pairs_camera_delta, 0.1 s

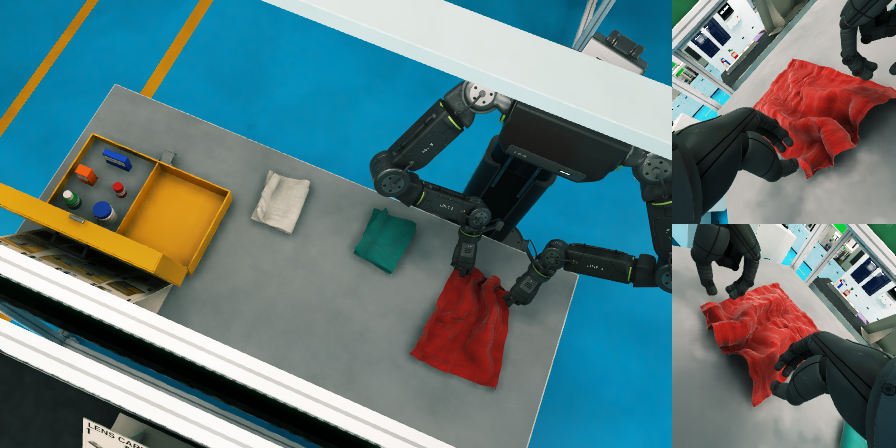R 377 123 1950, -1 37 93, -17 91 -37, 13, tips 13 28 103, 20 54 105, 5 53 105, -8 33 55, -18 33 50. L 506 204 1927, -10 33 94, 60 -73 32, 16, tips 13 -26 104, 20 -54 105, 5 -55 105, -8 -34 55, -18 -32 50. Base. Camera 1894, 6 -37 -93

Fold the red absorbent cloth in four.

R: position x=-1 y=+12 z=+33 rotation rx=-0.3 ry=+0.1 rz=-0.3 grip=-5 thumb thumb_x=+0 thumb_y=-2 thumb_z=+1 index index_x=+0 index_y=-1 index_z=+1 middle middle_x=+0 middle_y=-1 middle_z=+1 ring ring_x=+0 ring_y=+0 ring_z=+1 little little_x=+1 little_y=+0 little_z=+0 | L: position x=-4 y=+13 z=+33 rotation rx=-0.1 ry=-0.2 rz=+0.3 grip=-6 thumb thumb_x=+0 thumb_y=-6 thumb_z=-2 index index_x=+0 index_y=+4 index_z=-1 middle middle_x=+0 middle_y=+4 middle_z=-2 ring ring_x=+0 ring_y=+0 ring_z=-1 little little_x=+0 little_y=-1 little_z=-1 | base forward=+0 left=+0 turn_left=+0.0
